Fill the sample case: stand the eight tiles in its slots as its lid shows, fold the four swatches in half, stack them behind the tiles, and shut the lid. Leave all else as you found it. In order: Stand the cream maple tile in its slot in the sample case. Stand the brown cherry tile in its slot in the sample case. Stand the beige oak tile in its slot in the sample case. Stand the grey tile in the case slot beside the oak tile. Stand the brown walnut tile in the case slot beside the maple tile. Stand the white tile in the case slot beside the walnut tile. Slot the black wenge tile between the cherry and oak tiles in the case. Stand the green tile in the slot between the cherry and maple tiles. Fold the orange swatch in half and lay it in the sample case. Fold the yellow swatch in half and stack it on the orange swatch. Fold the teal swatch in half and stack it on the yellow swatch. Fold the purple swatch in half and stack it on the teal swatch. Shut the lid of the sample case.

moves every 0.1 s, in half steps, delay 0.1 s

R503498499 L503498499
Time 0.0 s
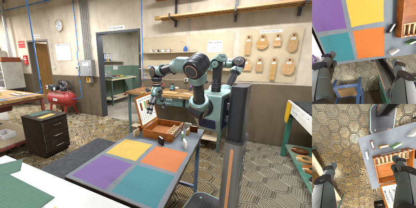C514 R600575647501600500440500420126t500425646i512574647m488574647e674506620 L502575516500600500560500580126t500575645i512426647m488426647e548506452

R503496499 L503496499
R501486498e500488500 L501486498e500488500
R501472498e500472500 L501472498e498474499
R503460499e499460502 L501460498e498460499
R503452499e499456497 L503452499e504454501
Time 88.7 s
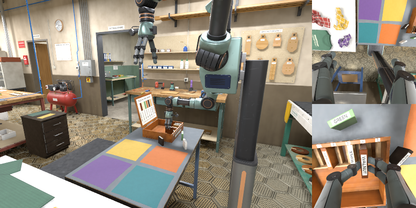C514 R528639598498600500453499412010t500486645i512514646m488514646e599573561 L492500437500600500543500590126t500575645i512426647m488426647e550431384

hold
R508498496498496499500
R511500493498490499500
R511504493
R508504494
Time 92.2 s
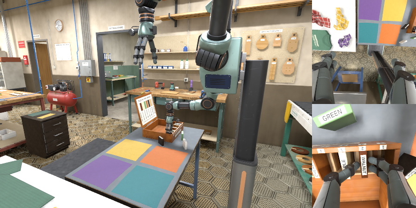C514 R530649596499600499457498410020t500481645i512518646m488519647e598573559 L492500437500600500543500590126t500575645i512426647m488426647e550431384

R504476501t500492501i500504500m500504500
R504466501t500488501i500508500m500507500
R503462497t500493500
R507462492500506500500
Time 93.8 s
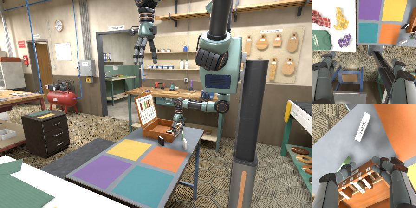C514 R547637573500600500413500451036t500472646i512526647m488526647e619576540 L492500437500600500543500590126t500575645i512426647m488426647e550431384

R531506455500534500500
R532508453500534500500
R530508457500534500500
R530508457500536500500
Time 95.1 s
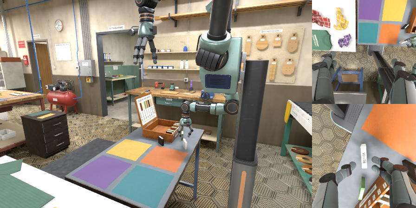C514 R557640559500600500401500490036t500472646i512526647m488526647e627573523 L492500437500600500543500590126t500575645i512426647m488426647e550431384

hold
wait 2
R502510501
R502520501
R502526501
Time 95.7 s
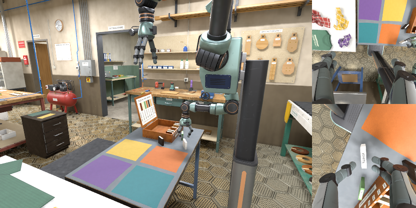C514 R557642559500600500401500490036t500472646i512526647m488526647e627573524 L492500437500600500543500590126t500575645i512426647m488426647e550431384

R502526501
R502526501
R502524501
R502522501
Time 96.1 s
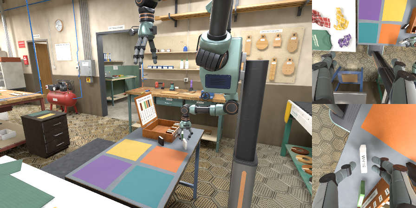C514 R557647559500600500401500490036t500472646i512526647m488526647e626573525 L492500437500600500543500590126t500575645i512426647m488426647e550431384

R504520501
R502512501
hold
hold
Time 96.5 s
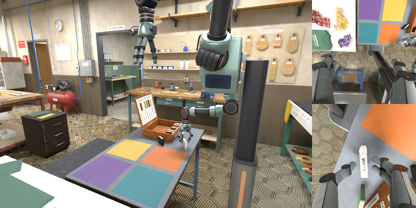C514 R557651559500600500401500490036t500472646i512526647m488526647e626573525 L492500437500600500543500590126t500575645i512426647m488426647e550431384

Rt500505500i500496500m500495500
Ri500495500
Rt500506500m500495500
Rt500506500i500495500m500495500
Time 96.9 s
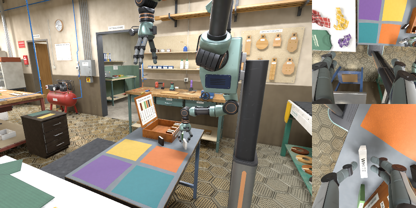C514 R557651559500600500401500490027t500477646i512522646m488522647e626573525 L492500437500600500543500590126t500575645i512426647m488426647e550431384

Rt500505500i500495500m500495500
Rt500506500i500495500m500495500
Rt500505500i500495500m500495500
Rt500505500i500495500m500495500
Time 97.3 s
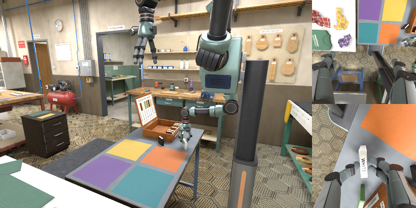C514 R557651559500600500401500490015t500484646i512517647m488516647e626573525 L492500437500600500543500590126t500575645i512426647m488426647e550431384

Rt500506500i500495500m500494500
Rt500502500i500499500m500499500
R502500501500502500500t500507497i500496498m500495498
Rt500513493i500491496m500490495
Rt500517492i500488495m500487494
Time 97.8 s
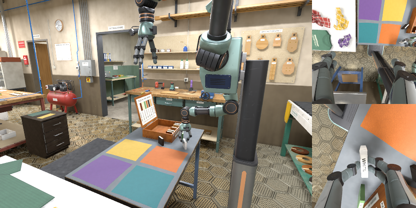C514 R557651559500600500400500491012t500486646i512515647m488515647e626573525 L492500437500600500543500590126t500575645i512426647m488426647e550431384

hold
Ri500487495m500487495
R502498501
hold
R502496501
R502484501
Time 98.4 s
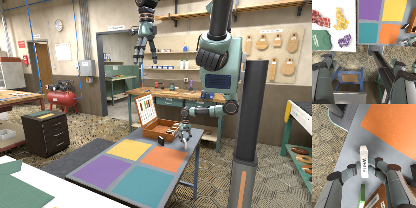C514 R557651559500600500400500491010t500487645i512514646m488514647e626573525 L492500437500600500543500590126t500575645i512426647m488426647e550431384

R502470501
R499462502500496500500
R499458504500492500500
R494454511500484500500
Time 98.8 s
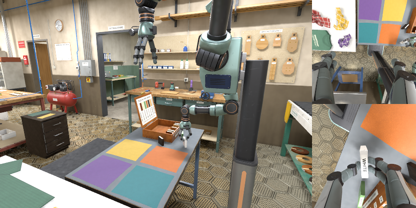C514 R556645559500600500401500489010t500487645i512514646m488514647e626573524 L492500437500600500543500590126t500575645i512426647m488426647e550431384

R491452516500476500500
R486452523500470500500
R483454526500466500500
R478462529500466500500
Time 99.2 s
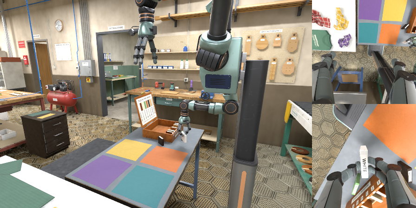C514 R554635563500600501404500472010t500487645i512514646m488514647e625574528 L492500437500600500543500590126t500575645i512426647m488426647e550431384

R476472530498466499500
R472478535500466500500
R472484535500466500500
R472486535500464500500
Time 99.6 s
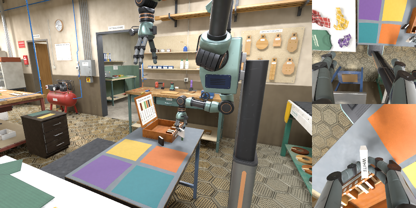C514 R548630569500600500414500449010t500487645i512514646m488514647e619576537 L492500437500600500543500590126t500575645i512426647m488426647e550431384

R470486535499464502500
R466488535499466502500
R460492540497466501500
R455498542497466501500
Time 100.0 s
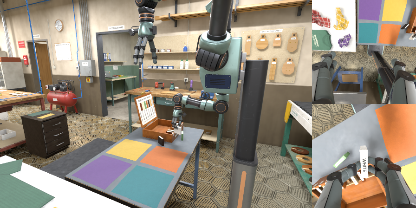C514 R541628576500600500429500429010t500487645i512514646m488514647e612576545 L492500437500600500543500590126t500575645i512426647m488426647e550431384

R450500545497466503500
R448502544497466503500
R451504543497468501500
R460510533497474501500
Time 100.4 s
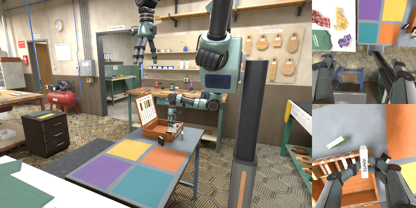C514 R531628585499600497449497414010t500487645i512514646m488514647e601574554 L492500437500600500543500590126t500575645i512426647m488426647e550431384

R473516525499482502500
R488524511
R497530503
R503534499
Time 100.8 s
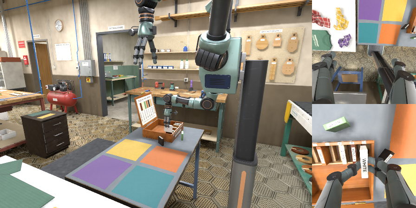C514 R525633590499600496458496409010t500487645i512514646m488514647e597573556 L492500437500600500543500590126t500575645i512426647m488426647e551431383

R502532501
R502520501499498502500
hold
hold
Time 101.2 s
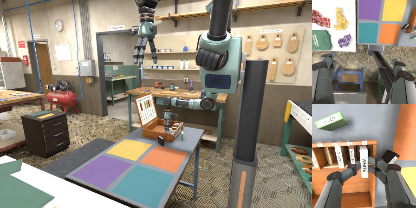C514 R525638590499600496459496409010t500487645i512514646m488514647e597573556 L492500437500600500543500590126t500575645i512426647m488426647e550431384

R503498499
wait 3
R503498499
hold
hold
R505498497501502498500
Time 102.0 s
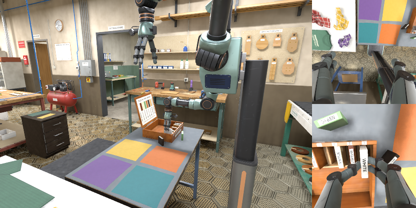C514 R525638590498600496459496409010t500487645i512514646m488514647e597574556 L492500437500600500543500590126t500575645i512426647m488426647e550431384

R506500494
R506502494
R506504495
R503506497
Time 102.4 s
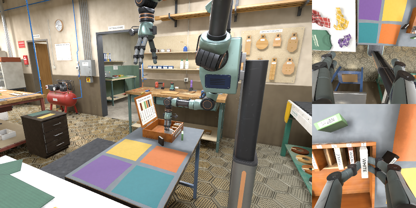C514 R526639589499600496458496409010t500487645i512514646m488514647e597574555 L492500437500600500543500590126t500575645i512426647m488426647e550431384

R503508499
R503512499
R502514501
R503518499
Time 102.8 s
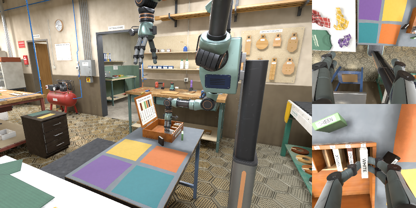C514 R526641589499600496458496409010t500487645i512514646m488514647e597574555 L492500437500600500543500590126t500575645i512426647m488426647e550431384

R503518499
R503512499
hold
hold
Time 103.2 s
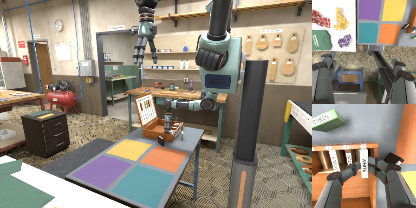C514 R526644589499600496458496409010t500487645i512514646m488514646e596574555 L492500437500600500543500590126t500575645i512426647m488426647e550431384

R504500501t500508497i500494498m500493498
Rt500499500i500499500m500499500
Rt500498500i500501500m500501500
Rt500498500i500503500m500503500
Rt500498500i500504500m500504500
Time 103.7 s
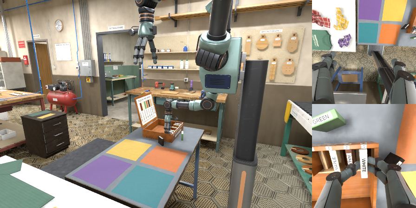C514 R526644589499600496458496409014t500484646i512515646m488514647e597574555 L492500437500600500543500590126t500575645i512426647m488426647e550431384

Rm500504500
Rt500499499i500504500m500504500
Ri500504500m500504500
R501500498m500505501
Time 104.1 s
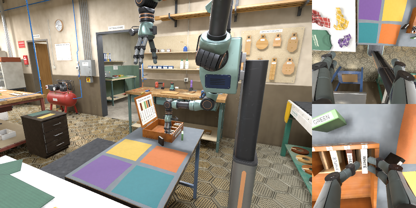C514 R527644589499600496458496409017t500482645i512517646m488516646e597574555 L492500437500600500543500590126t500575645i512426647m488426647e550431384

Ri500504501
R501498498t500496500i500507501m500508501
R501488498i500508502m500509502
R499478497t500495500i500511501m500511501
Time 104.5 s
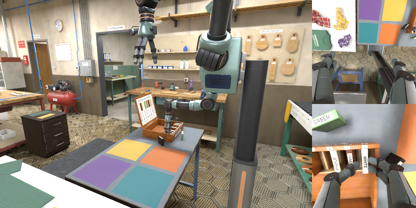C514 R527644589499600496458496409021t500480645i512519646m488518646e597574555 L492500437500600500543500590126t500575645i512426647m488426647e550431384

R497472495502504501500t500493500i500514501m500514501
R494472492503510499500i500506500m500506500
R488478484501516498500i500499500m500500499
R481484479500522500500m500496500
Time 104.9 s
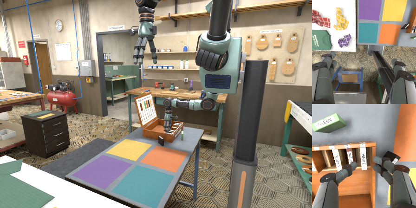C514 R525639588500600497454497411040t500473645i512531647m488530647e596574553 L492500437500600500543500590126t500575645i512426647m488426647e550431384

R476494476502530501500
R472502470503534499500
R470504468503538499500
R470504468503538499500
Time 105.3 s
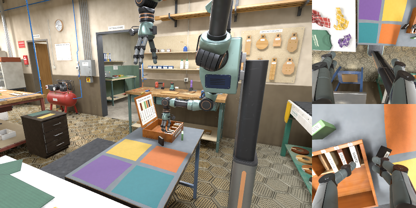C514 R520639582500600498436498423037t500472645i512527647m488527647e591574548 L492500437500600500543500590126t500575645i512426647m488426647e550431384

R472504468503536499500
R470504468502536501500
R470504468502536501500
R474504471502534501500
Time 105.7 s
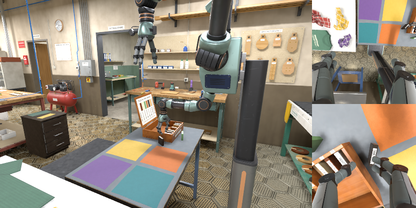C514 R513640575500600500418500443037t500472645i512527647m488526647e585573542 L492500437500600500543500590126t500575645i512426647m488426647e551431384

R485502482500522500500
hold
R502498501
hold
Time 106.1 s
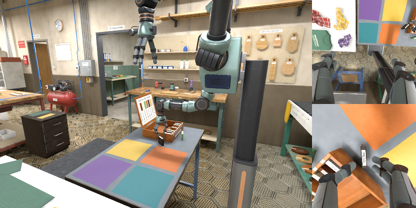C514 R510640572500600500411500454037t500472645i512527647m488526647e583572541 L492500437500600500543500590126t500575645i512426647m488426647e550431384

hold
hold
hold
R501500503
hold
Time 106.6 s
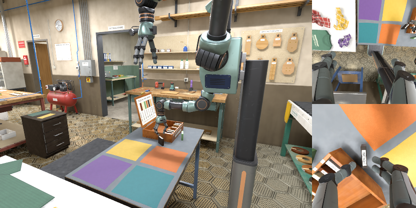C514 R510640572500600500411500454037t500472645i512527647m488526647e583572541 L492500437500600500543500590126t500575645i512426647m488426647e551431384

hold
hold
R504508501
R502520501500498500500
R502528501
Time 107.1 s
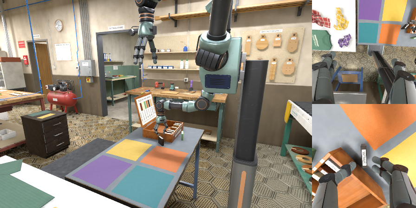C514 R510642573500600500411500454037t500472645i512527647m488526647e583572541 L492500437500600500543500590126t500575645i512426647m488426647e550431384

R502526501500498500500
R502524501
R502522501
R503522499
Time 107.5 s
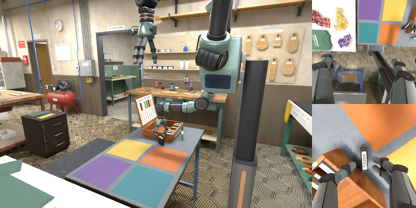C514 R510647573500600500412500453037t500472645i512527647m488526647e582572542 L492500437500600500543500590126t500575645i512426647m488426647e550431384

R503520499
R502512501
hold
hold
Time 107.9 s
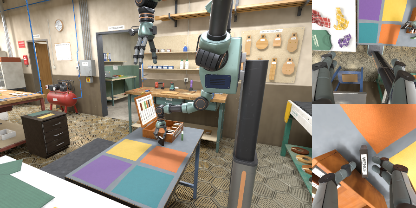C514 R510651573500600500412500453037t500472645i512527647m488526647e581571543 L492500437500600500543500590126t500575645i512426647m488426647e551431384

Rt500503501i500496500m500495500
Rt500504501i500495500m500494500
Rt500504500i500495500
Rt500506500i500495500m500494500
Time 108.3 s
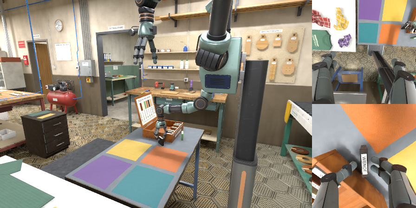C514 R510651573500600500412500453029t500476646i512523647m488522647e581571543 L492500437500600500543500590126t500575645i512426647m488426647e551431384

Rt500506500i500495500m500494500
Rt500505500i500495500m500494500
Rt500506500i500495500m500494500
Rt500506500i500495500m500494500
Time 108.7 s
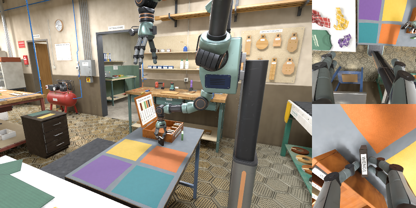C514 R510651573500600500412500453017t500482646i512517647m488515647e581571543 L492500437500600500543500590126t500575645i512426647m488426647e551431384

Rt500505500i500495500m500494500
Rt500500499i500495500m500499500
Rt500504498i500498499m500496498
Rt500511495i500494497m500491496
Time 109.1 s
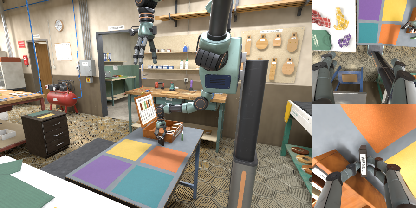C514 R510651573500600500412500453013t500483646i512514647m488514648e581571543 L492500437500600500543500590126t500575645i512426647m488426647e550431384

Rt500517493i500490495m500487494
Rt500518492i500488495m500486494
Rt500517493
hold
hold
